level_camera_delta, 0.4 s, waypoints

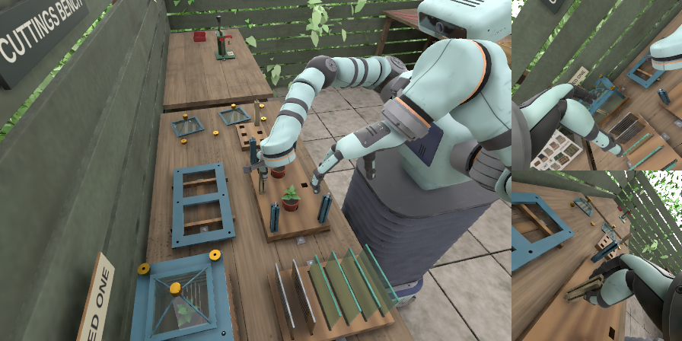R 18 572 581, -1 100 1, -19 -1 98, 18, tips 12 24 104, 20 55 105, 5 55 105. L 145 312 303, 0 100 0, 98 0 20, 81, tips 13 10 103, 18 -89 104, 3 -90 105. Base. Camera 690, -1 69 72, 100 1 0

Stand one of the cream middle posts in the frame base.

R500450500500500500512t500492500i500508500m500507500 L500500501500500500500 B500500499
